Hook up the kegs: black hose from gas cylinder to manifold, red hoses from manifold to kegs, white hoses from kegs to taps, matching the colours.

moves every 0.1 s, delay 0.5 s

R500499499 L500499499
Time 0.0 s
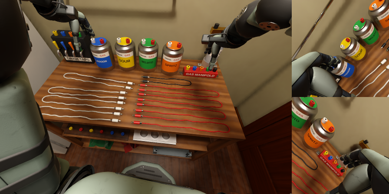C554 R560570346500600501518499598081t513490603i518589604m503590605r489590602e584512260 L447556351500600499483499401080t513510603i518411604m503411605r489410602e470503268 E510555

hold
Li501500500r500509501
Lm501500500r500536496
Li502500500m502500500r502554473
Lr502544457
Lr502521462
Lr501504480
Lr500501493
Lr500500496
Lr500499497
Ri501500500r500491501 Lr500499498
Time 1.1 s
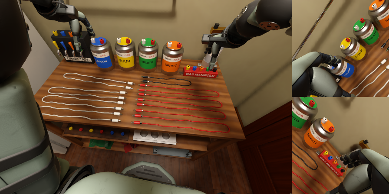C554 R560570346500600501518499598081t513490603i518589604m503590605r489590602e584512260 L447556351500600499483499401080t513510603i519411604m505411605r490457588e470503268 E510555

Rm501500500r500464495
Ri502500500m502500500r502446473
Rr502456456
Rr502480460
Rr501497478
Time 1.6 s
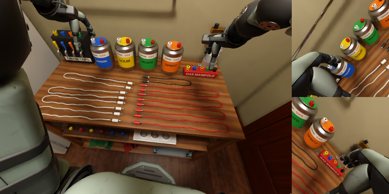C554 R560570346500600501518499598081t513490603i518589604m503590605r489590602e584512260 L447556351500600499483499401080t513511603i520411604m505411605r491467557e470503268 E510555

hold
Ri500499501r500500497 L499500499i500501501
R504500496500502500500t500503501i500494501m500496500r500500499 L492500498500498500500t500496501i500506501m500504500
R512500491500506500500t500507501i500490501m500493500 L481500498500494500500t500493501i500510501m500507500
R523499486500511500500t500510501i500489500m500490500 L468499497500490500500t500490501i500511500m500510500
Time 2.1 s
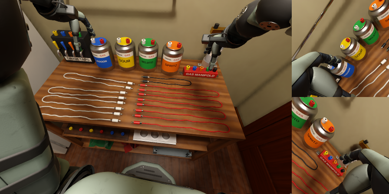C554 R560570346500600501518499598081t513490603i520589604m505590605r491533563e584512260 L447556351500600499483499401080t513511603i520411604m505411605r491466556e470503268 E510555

R531499482500515500500t500511500m500489500 L457499496501486500500t500490500m500511500
R536498479500518500500t500511500i500494499m500489500 L448500495501483500500t500489500i500506499m500511500
R538499477500519499500t500511500i500493500m500489500 L445500496500482500500t500489500i500507500m500511500
R540499477500520499500t500511500i500490500m500489500 L443500496500482500500t500489500i500510500m500511500
R540499477500520500500t500511500i500489500m500489500 L442500496500482500500t500489500i500511500m500511500
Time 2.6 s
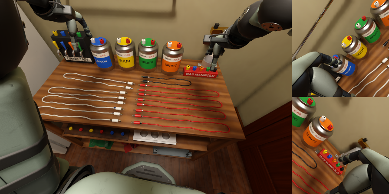C554 R562570345500600501522500598080t513492604i520582606m505586605r492534556e585512259 L444556351500600499487499401078t513507604i520418606m505414605r491466556e469503268 E510555

R540499477500520500500t500511500i500489500m500489500 L446499496500483500500m500508500
R540499476500519500500t501512498i500494499m500494498r500500499 L453499496500485500500t501487498i500506499m500506498r500500499
R540500476500519499500t500498500i500499500m500499500r500500499 L462500497501487501500t500501500i500501500m500501500
R541500476500520499500t500498500i500499500m500499500r499500500e500497488 L470500498501490501500t500501500i500503500m500503500
R540500477499520500500t499498501i500500501m500500501r500500501e494493489 L482499498500494500500t499501501i500501501m500500501
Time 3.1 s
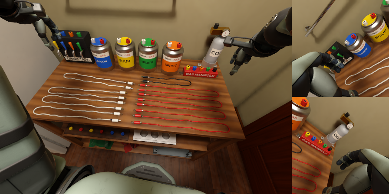C554 R580570335500600501551499586048t513509605i520569605m505569605r492534556e591511251 L418556350500600500516500401047t513491605i520431605m505431605r491466556e461502271 E510555

R540499477500520500500t501519495i499491498m500492497r500500499e494494490 Lt501480495i499509498m500508497r500500499
R539499477500519500500t500501500i500499500m500499500r501500500e494494493 Lt500499500i500501500m500501500r500500501
R540499477500519500500t500505499i500497499m500498499 L501499499t500497500i500502500m500502500r500500501
R538499478500518500500t499493502i501503501m500503502r500500501 Lt499508502i501497501m500497502
R533500480500516499500t500496501
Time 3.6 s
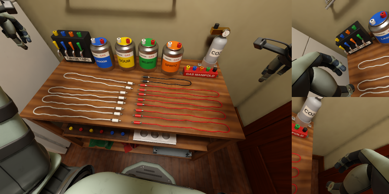C554 R602570323500600501578499563031t513517604i520560605m505561605r491534555e594512243 L395556349500600500540500408031t513483604i520439605m505439605r492466555e451502275 E510555

R527499484500513499500
R520499488500510500500i500501500e497499504
R512500492499507500500
hold
hold
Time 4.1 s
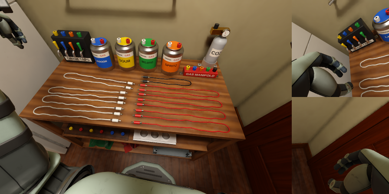C554 R622570311499600501595500533021t513524604i520556605m505557604r492534555e593510239 L393556349500600500542500409021t513477604i520443605m505442605r492466556e450503276 E510555

hold
hold
hold
R500499498
L499499498
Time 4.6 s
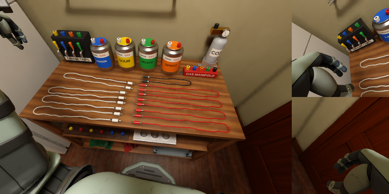C554 R632570306500600500599500517026t513520604i520558605m505559605r492534556e593510239 L393556349500600500542500409026t512480604i520442605m505441605r492466556e450503276 E510555

hold
R499499499
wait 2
L502507499500500501500
L505517499e510505510
L509530500500501502500
L511541501499502502500
L513550501499502502500
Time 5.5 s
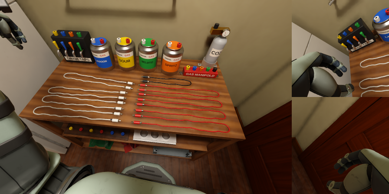C554 R632570306500600500599500517026t513520604i520558605m505559605r492534556e593510239 L393556348500600500542500409026t512480604i520442605m505441605r491466556e450503276 E510555

L514553501499502502500
L515555501499502503500
L515554501499502503500
L514551501499502503500
L512545500e511520523
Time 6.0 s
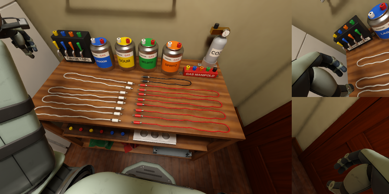C554 R632570306500600500599500517026t513520604i520558605m505559605r492534556e593510239 L396567349498600499541500409026t512480604i520442605m505441605r492466556e455505280 E510555

L510537500499501502500e509519520
L508528500e506515514
L504517500
L501507499
hold
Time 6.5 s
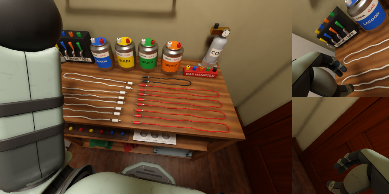C554 R632570306500600500599500517026t513520604i520558605m505559605r492534556e593509239 L404595349493600497537500407026t512480604i520442605m505441605r491466556e462513291 E510555

hold
hold
B501499496
B503495484
B506490468
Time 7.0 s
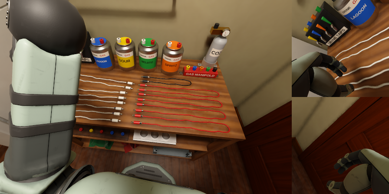C554 R632570306500600500599500517026t513520604i520558605m505559605r492534556e593509239 L407608349491599496536500407026t512480604i520442605m505441605r492466556e465519297 E510555

B509485453
B511482441
B512479432
B512477428
B513477427
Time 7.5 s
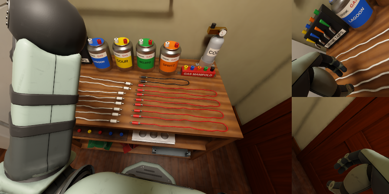C554 R632569306500600500599500517026t513520604i520558605m505559605r492534556e593509240 L407609349491600496536500407026t512480604i520442605m505441605r491466556e464519297 E510555

B512478429
B511480437
B509483447
B507488461
B505493475
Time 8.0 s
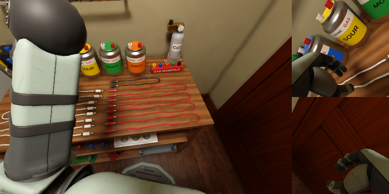C554 R632570305500600500599500517026t513520604i520558605m505559605r492534556e591509241 L407609349491599496536500407026t512480604i520442605m505441605r491466556e461519295 E510555

hold
hold
hold
hold
hold
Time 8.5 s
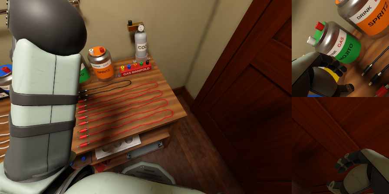C554 R631570305499600500599501517026t513520604i520558605m505559605r492534556e591509239 L407608349490599496536500407026t512480604i520442605m505441605r491466556e463519296 E510555

hold
hold
hold
hold
E512499
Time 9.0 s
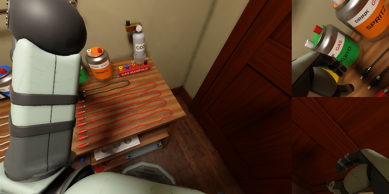C554 R632570306500600500599500517026t513520604i520558605m505559605r492534556e593509239 L407608349491599496536500407026t512480604i520442605m505441605r491466556e465519297 E510555

E538496
E573492
E604488
E621486
E619487
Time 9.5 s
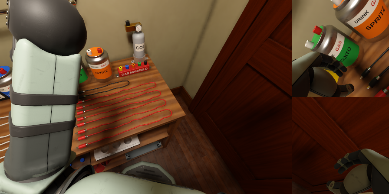C554 R632570305500600500599500517026t513520604i520558605m505559605r492534556e593509239 L407608349491599496536500407026t512480604i520442605m505441605r491466556e465519297 E510555

E599489
E565493
hold
hold
hold
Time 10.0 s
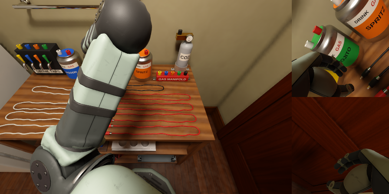C551 R650571242500600500597500474026t513520604i520558605m505559605r492534556e586510198 L464609376490599501494500400026t512480604i520442605m505441605r491466556e495520305 E535552

hold
hold
hold
L506507495500501501500
L511517491501501501500
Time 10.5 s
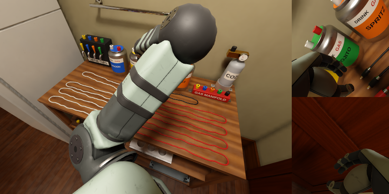C550 R646571199500600500585500448026t513520604i520558605m505559605r492534556e573511174 L507610380490599503465500406026t512480604i520442605m505441605r492466556e516521303 E551550

L510529492501501502500
L505535495501501502500
L501533498
L499525499
L499514499
hold
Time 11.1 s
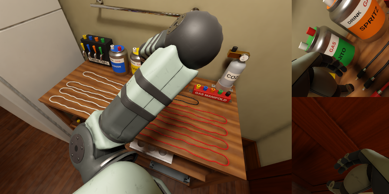C550 R646571198500600500585500447026t513520604i520558605m505559605r492534556e573511174 L510614378489599504464500407026t512480604i520442605m505441605r491466556e519523302 E552550

hold
hold
L496505503500501499500t500498500i500501500m500502500
L494512507499502497500t501495499i500502499m500502499
L492520511498502495500t500499500i500501500m500502500
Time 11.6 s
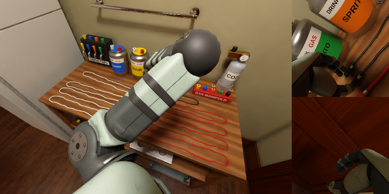C550 R646571198500600500585500447026t513520604i520558605m505559605r492534556e573511174 L511627377488599505463500407026t512480604i520442605m505441605r492466556e523531306 E552550

L491524511498502494500
L493524507498501496500
L497520503e500517514
L499514500500500499500e504514507
L500509499
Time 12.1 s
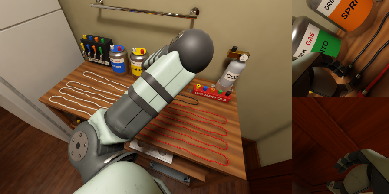C550 R646571198500600500585500447026t513520604i520558605m505559605r492534556e573511174 L510630379490599504462500408021t513477604i520443605m505443605r491466556e522532310 E552550

hold
L499502499
Lt501499500
hold
hold
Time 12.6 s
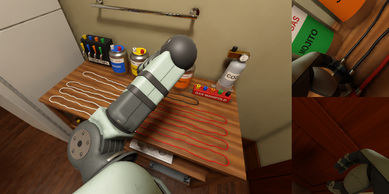C550 R646571198500600500585500447026t513520604i520558605m505559605r492534556e573511174 L508641381495600502461500408022t512478604i520443605m505443605r492466556e519539320 E552550

Li500501500
L499503500m500501500
Lt501496500i500504500m500504500
Lt501495500i500505500m500505500
Li500505500m500505500
Lt501494500i500506500m500505500
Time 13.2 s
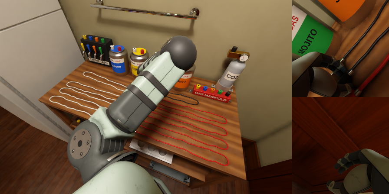C550 R646571198500600500585500447026t513520604i520558605m505559605r492534556e573511174 L508641381496600502461500408023t512478604i520443605m505443605r491466556e519540321 E552550

Lt501493500i500506500m500505500
Li500506500m500506500
Lt501496499i500502499m500506499
Lt501490497i499503498m500503498
Lt502482495i498506498m500505497r500500498
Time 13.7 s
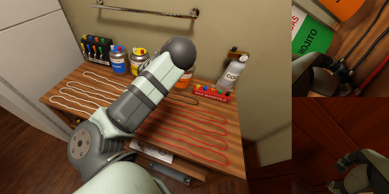C550 R646571198500600500585500447026t513520604i520558605m505559605r492534556e573511175 L508641381495600502461500408017t512478605i520448605m505449605r491466556e519540322 E552550

Lt503474492i498509497m499507496
L499501500t503475491m499508496r500500497
L499497500i498510496m499509495
L499489500r500500498
L498481499t503477492i498511496r500500498
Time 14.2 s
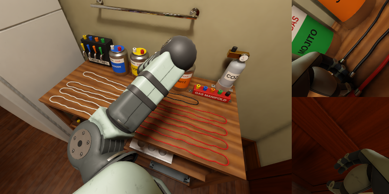C550 R646571198500600500585500447026t513520604i520558605m505559605r492534556e573511175 L508641381495600502461500408012t512478605i520452605m505453605r492466556e519540321 E552550

L499477499r500500498
L499477499
L499483499r500500498
L499492500
hold
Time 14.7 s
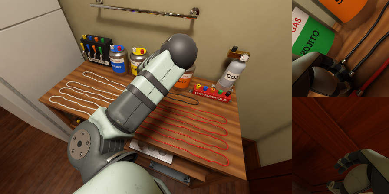C550 R646571198500600500585500447026t513520604i520558605m505559605r492534556e573511174 L508639381495600502461500408010t512475605i520452606m505452605r492466552e519538320 E552550

Lr500499498
hold
Lt503475490i497512495m499511494e493495503
Lt503474490r500499499e480485507
L498499500i497513495e469480511
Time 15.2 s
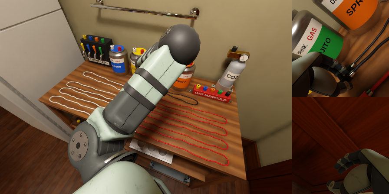C550 R646571198500600500585500447026t513520604i520558605m505559605r492534556e573511174 L508631381495600502461500408010t512475605i521452606m505452605r492466549e517532317 E552550

Lr500499499e464481512
Le461484513
Le459487514
Le459491514
Le459496514
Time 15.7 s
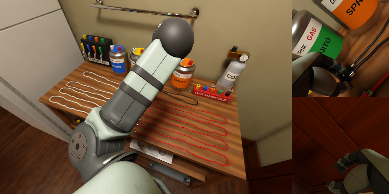C550 R646571198500600500585500447026t513520604i520558605m505559605r492534556e573511174 L508631381495600502461500408010t512475605i520452606m504453605r491465547e513529318 E552550

L499500500e458500515
Le458504515
Le459508515
Le460512514
Le460516514
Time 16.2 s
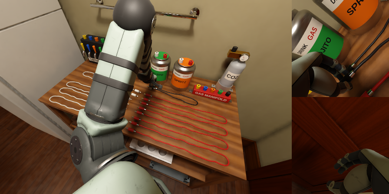C550 R646571198500600500585500447026t513520604i520558605m505559605r492534556e573511174 L508631381495600502460500408010t512475605i520452606m504453605r491464547e493521324 E552550

L501498496500499499500e470513510
L506493489500498497500e489501500
L512486480500498496500e502491492
L520480470500497493500
L524476464500497491500
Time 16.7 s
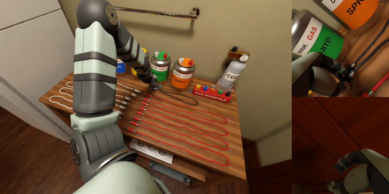C550 R646571198500600500585500447026t513520604i520558605m505559605r492534556e573511174 L508631381495600502460500408010t512475605i520452606m504453605r491464547e471523332 E552550

L525474460500496491500
L526473460500496491500
L527474459500496490500e514481479
L527474459500496490500i497513494e514483478
L527473459499496490500e518481473
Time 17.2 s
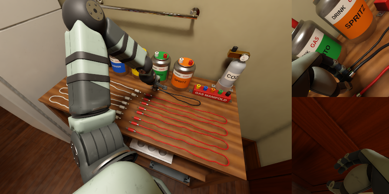C550 R646571198500600500585500447026t513520604i520558605m505559605r492534556e573511174 L515625372503600502464503407010t511475605i520452606m504453605r491464547e464523331 E552550

L526473459499496490500
L526474459499496490500
L526475460500496490500e519485466
L525477463499497491500e510497491
L523480467499497492500e505512524
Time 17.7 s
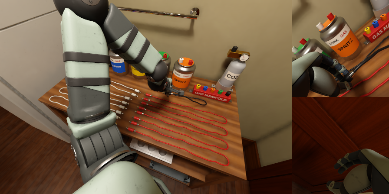C550 R646571198500600500585500447026t513520604i520558605m505559605r492534556e573511174 L529611351520598503471509405010t511475605i520453606m504453605r491464547e470512320 E552550

L522478467499496492500e513519532
L523475463500496490500e521508506
L525472459500496489500e523493475
L526472456500496489500e521487460
L526473457500496490500
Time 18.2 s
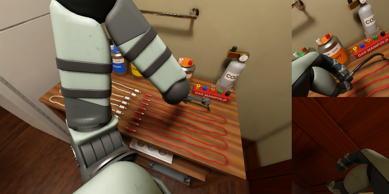C550 R646571198500600500585500447026t513520604i520558605m505559605r492534556e573511175 L542599333534594505478513403010t511475605i520453605m504453605r491464547e479504305 E552550

L526474459500497490500
L527474461500497490500
L526473463500496490500
L527469470500496489500
L528464481500496488500
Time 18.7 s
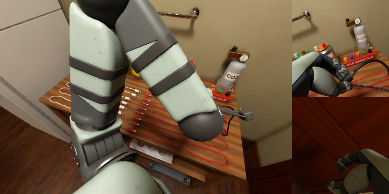C550 R646571198500600500585500447026t513520604i520558605m505559605r492534556e573511175 L557585312551586508489516402010t511475605i520453605m504453605r491464547e487505303 E552550

L525464504500496488500i497514494m501511495
L520467527500496488500
L516475543500496489500
L514483550500496489500e503505529
L512491552500496489500
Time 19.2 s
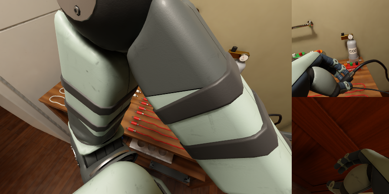C550 R646571198500600500585500447026t513520604i520558605m505559605r492534556e573511175 L572570293565575512499517401010t511475605i520453605m504453605r491464547e494502282 E552550

L512495554500496489500
L511498554501496489500
L510499553501496489500t506473490i495513494
L509500555500496489500
L508500555500495488500
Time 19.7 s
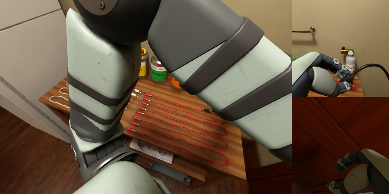C550 R646571199500600500585500447026t513520604i520558605m505559605r492534556e573511175 L583556310577561517510516402009t510475605i522454605m506452606r491464547e494503287 E552550

L505500555501495487500
L503500554501495486500
L499500555500494485500
L496501554500494485500e503516523
L494502554500494484500t507473489i497513494
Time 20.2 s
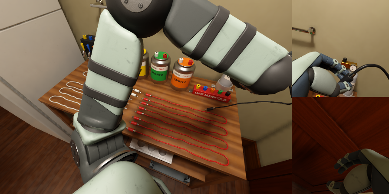C550 R646571198500600500585500447026t513520604i520558605m505559605r492534556e573511175 L590555339586545523520513403010t510475605i520453605m506452606r491464547e497508302 E552550

L494504553500494484500
L496510545500495486500
L500518535501496489500
L503521521501497494500
L504521509500499498500t503474490m499509495
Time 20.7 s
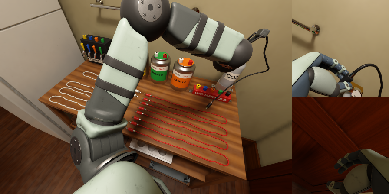C550 R646571198500600500585500447026t513520604i520558605m505559605r492534556e573511174 L592556367592523533532507406010t511475605i520453605m506452606r491464547e498516316 E552550

L503513501
L500505499
hold
Lt501474490
hold
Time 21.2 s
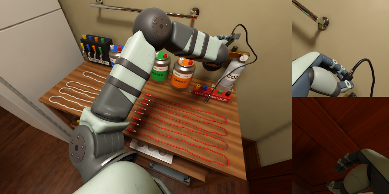C550 R646571198500600500585500447026t513520604i520558605m505559605r492534556e573511174 L592563386592505540540500408010t514475605i518452606m506453605r491464547e502527325 E552550

hold
hold
L508499504503500499500
L518500510506500498500
L527502516509500498500
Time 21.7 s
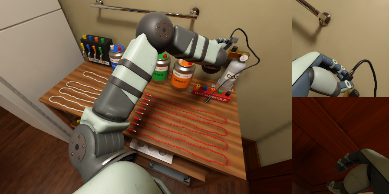C550 R646571198500600500585500447026t513520604i520558605m505559605r492534556e573511174 L592566386592505539539500408010t514475605i518452606m506453605r491464547e504529326 E552550

L530502519510500498500t501474490
L528501516508500499500
L522500511505500499500
L515500507
L509500504
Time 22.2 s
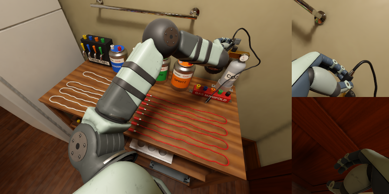C550 R646571198500600500585500447026t513520604i520558605m505559605r492534556e573511174 L598566389592502539539504408010t513475605i518452606m506453605r491464547e508532326 E552550

L504500502
hold
hold
hold
hold
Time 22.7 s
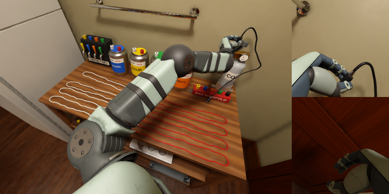C550 R646571198500600500585500447026t513520604i520558605m505559605r492534556e573511174 L610567396592496539540513409010t512475605i518452605m506452605r491464547e520546323 E552550

hold
L497499501
hold
Lt502475490i500513494m498511494
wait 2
L499500499495500498500i497511496
L499501499490500497500
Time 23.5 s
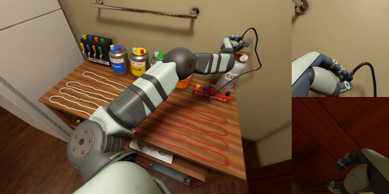C550 R646571198500600500585500447026t513520604i520558605m505559605r492534556e573511174 L611567397592496540540513409010t511475605i518452605m506452605r491464547e521548323 E552550

L498501500492500497500t506474490i497510496
L498502500
L498504500
L499504500
L498503500
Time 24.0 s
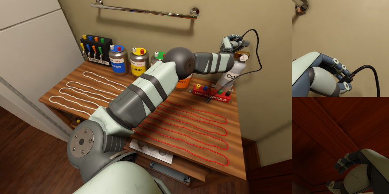C550 R646571198500600500585500447026t513520604i520558605m505559605r492534556e573511174 L611567397592497540540510409010t509475605i521454605m504452605r491464547e521548323 E552550

hold
Li497512495m501512495
hold
L499502500499500500500
L498502500496500500500
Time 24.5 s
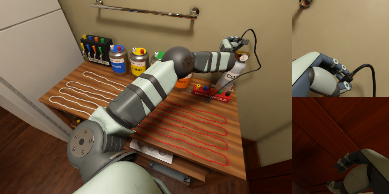C550 R646571198500600500585500447026t513520604i520558605m505559605r492534556e573511174 L611569397592497540540503408010t510475605i520453605m504452605r491464547e521548324 E552550

L498502501494500499500
L498503501495500499500
L499505501
L499507501
L499508500
